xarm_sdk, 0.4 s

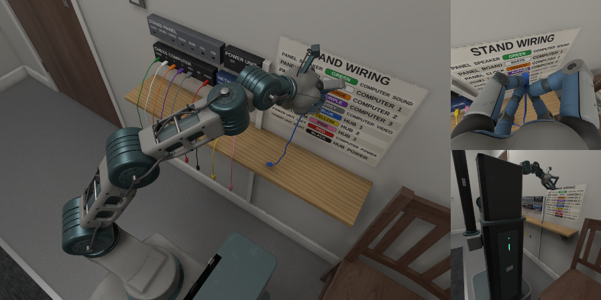R -80 -558 1165, -27 -82 -51, -57 56 -61, 9, tips 0 -14 158, 21 0 125, 0 14 160, -15 0 160. Base. Camera -220 66 1693, 35 -50 -80, -82 -58 0
arm.set_servo_cartesian([-79.8, -557.7, 1165.2, -129.9, -37.9, -170.8])
arm.set_gripper_position(47)
arm.move_thumb(0.0, -14.0, 158.0)
arm.move_index(20.8, 0.0, 124.7)
arm.move_middle(0.0, 13.9, 160.0)
arm.move_ring(-14.7, 0.0, 160.3)
base.move(0.0, 0.0, 0.0)

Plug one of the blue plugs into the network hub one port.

arm.set_servo_cartesian([8.9, -571.3, 1181.3, -126.4, -38.7, -158.9])
arm.set_gripper_position(0)
arm.move_thumb(0.0, -13.9, 158.0)
arm.move_index(20.8, 0.0, 124.6)
arm.move_middle(0.0, 6.7, 156.7)
arm.move_ring(-7.3, 0.0, 157.3)
base.move(-0.2, 0.0, 0.0)
